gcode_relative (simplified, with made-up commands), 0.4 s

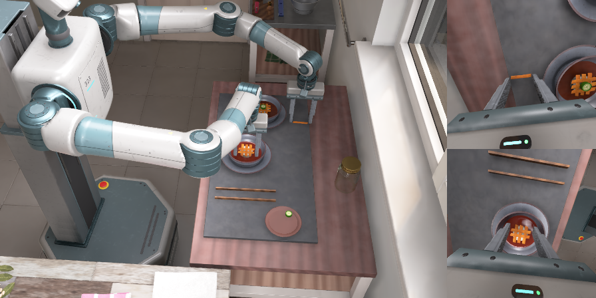R 589 41 58, 0 0 -100, -100 -7 0, 62. L 774 265 23, 0 0 -100, -100 -4 0, 61. Base. Camera 677 -1031 1255, -10 66 -74, 99 14 -1

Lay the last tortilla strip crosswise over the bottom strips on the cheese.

T2 G91 G1 X-0.2 Y-0.1 Z-0.5 A0.0 B-0.2 C0.0 S56.5
